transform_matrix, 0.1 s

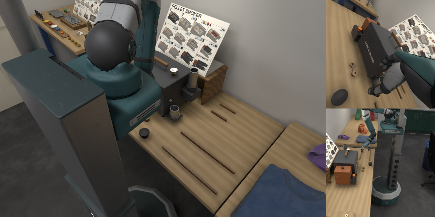R 334 158 971, 2 -2 -100, 87 50 1, 72, tips 15 3 124, 21 90 125, 4 90 125. Base. Camera -205 -395 1658, 54 47 -70, 66 -75 1
matrix: -0.500 0.866 0.023 0.334 0.866 0.500 -0.025 0.158 -0.033 0.007 -0.999 0.971; gripper: 0.072; thumb: 0.015 0.003 0.124; index: 0.021 0.090 0.125; middle: 0.004 0.090 0.125
base: 0.000 0.000 0.000

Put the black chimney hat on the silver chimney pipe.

matrix: -0.515 0.857 0.011 0.295 0.857 0.515 -0.012 0.152 -0.016 0.004 -1.000 0.933; gripper: 0.073; index: 0.021 0.091 0.125; middle: 0.005 0.090 0.125
